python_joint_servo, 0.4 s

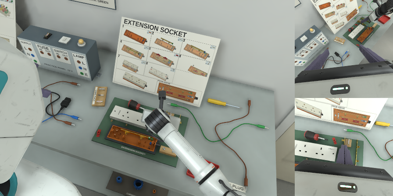R joints 64 46 -71 111 -137 76 59, 573 -189 34, 59 4 -81, 7 -100 0, 0. L joints 63 61 -21 133 -88 97 26, 413 204 265, 52 -39 -76, -61 -80 0, 128. Torso joints 337. Camera 51 -293 821, 59 21 -78, 36 -93 3
right.servo_j([1.114, 0.806, -1.234, 1.935, -2.395, 1.329, 1.025])
right.gripper.move(0.000)
left.servo_j([1.108, 1.061, -0.361, 2.314, -1.536, 1.688, 0.456])
left.gripper.move(0.128)
torso.move(0.337)

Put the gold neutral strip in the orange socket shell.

right.servo_j([1.164, 0.833, -1.195, 1.972, -2.304, 1.353, 0.949])
left.servo_j([1.109, 1.060, -0.361, 2.314, -1.536, 1.689, 0.457])
